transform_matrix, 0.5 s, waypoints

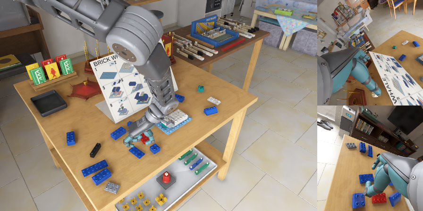R 244 -417 50, 0 0 -100, -89 47 0, 28, tips 16 17 107, 16 76 108, 6 43 74, -10 40 66. L 457 -51 378, 0 0 -100, -100 0 0, 96, tips 15 12 123, 21 -106 124, 4 -106 125, -13 -107 122. Base. Camera -103 -931 747, 51 59 -62, 76 -65 0
right matrix: -0.465 -0.885 -0.001 0.244 -0.885 0.465 0.000 -0.417 0.000 0.001 -1.000 0.050; gripper: 0.028; thumb: 0.016 0.017 0.107; index: 0.016 0.076 0.108; middle: 0.006 0.043 0.074; ring: -0.010 0.040 0.066
left matrix: 0.000 -1.000 -0.001 0.457 -1.000 0.000 0.000 -0.051 0.000 0.001 -1.000 0.378; gripper: 0.096; thumb: 0.015 0.012 0.123; index: 0.021 -0.106 0.124; middle: 0.004 -0.106 0.125; ring: -0.013 -0.107 0.122
base: 0.000 0.000 0.000

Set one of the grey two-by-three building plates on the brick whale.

right matrix: 0.093 -0.996 -0.006 0.143 -0.996 -0.093 -0.007 -0.447 0.006 0.007 -1.000 0.044; gripper: 0.027; thumb: 0.015 0.017 0.107; index: 0.016 0.077 0.108
left matrix: 0.000 -1.000 0.000 0.457 -1.000 0.000 0.000 -0.051 0.000 0.000 -1.000 0.377
